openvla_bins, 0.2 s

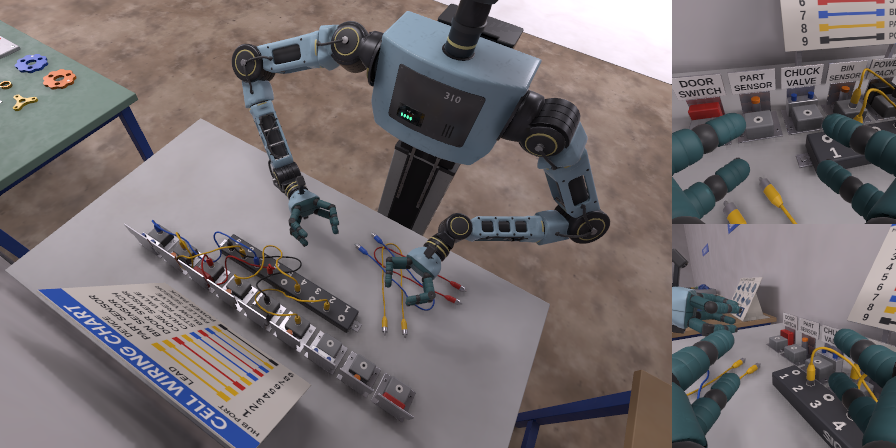R -40 20 907, 44 72 -54, -90 34 -29, 70, tips 19 -43 129, 19 43 129, -19 43 129, -19 -43 129. L 140 166 842, -69 70 -19, -71 -61 34, 48, tips 19 32 116, 19 -32 116, -19 -32 116, -19 32 115. Base. Camera 930, 6 -54 -84

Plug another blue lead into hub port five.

128 128 128 128 128 128 159 128 128 128 128 128 128 128 128 128 128 128 128 128 128 128 128 128 128 109 128 128 128 128 128 128 128 128 128 128 128 128 128 172 128
